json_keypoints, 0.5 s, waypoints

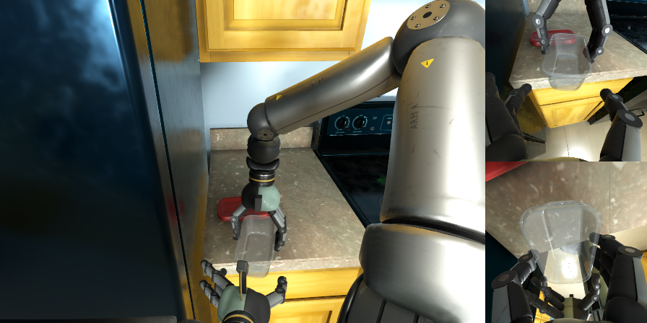R 387 -447 970, -12 19 -97, -86 -51 1, 81, tips 0 -54 145, 23 43 147, 0 45 147, -23 48 147. L 332 -353 957, 47 -78 -42, -85 -52 1, 112, tips 0 66 145, 23 -103 129, 0 -64 147, -23 -103 129. Camera 113 -72 1452, 57 -66 -50, -76 -66 0
{"right": {"points": [401.5, -470.3, 1086.5, 430.8, -421.4, 969.3, 343.5, -472.8, 969.9], "thumb": [0.0, -53.8, 145.3], "index": [23.0, 43.2, 146.8], "middle": [0.0, 45.2, 146.8], "ring": [-23.0, 48.3, 146.7]}, "left": {"points": [275.2, -259.9, 1007.4, 275.8, -387.4, 957.7, 388.0, -318.6, 957.0], "thumb": [0.0, 65.8, 144.7], "index": [23.0, -102.7, 128.8], "middle": [0.0, -63.6, 146.5], "ring": [-23.0, -102.7, 128.8]}}

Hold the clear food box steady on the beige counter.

{"right": {"points": [402.2, -470.7, 1086.1, 424.9, -425.5, 969.0, 350.4, -469.4, 969.5], "thumb": [0.0, -37.6, 145.4], "index": [23.0, 33.3, 146.4], "middle": [0.0, 36.7, 146.6], "ring": [-23.0, 37.2, 146.6]}, "left": {"points": [300.6, -292.6, 1004.8, 312.8, -412.4, 954.9, 400.0, -360.0, 954.2], "thumb": [0.0, 51.5, 144.7], "index": [23.0, -102.9, 128.5], "middle": [0.0, -46.3, 146.5], "ring": [-23.0, -102.9, 128.5]}}
